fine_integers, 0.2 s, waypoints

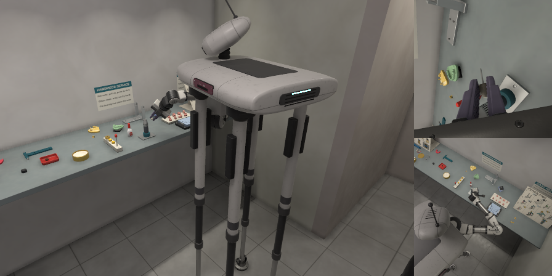R 673 164 956, 62 35 -71, -42 -61 -67, 13. Base. Camera -812 691 1595, 76 -47 -45, -52 -85 1
67309,16413,95600,-22987,8756,-6541,1253,0,0,0

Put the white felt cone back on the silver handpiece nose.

66547,17814,97903,-20817,12261,-4944,11,0,-22,-1
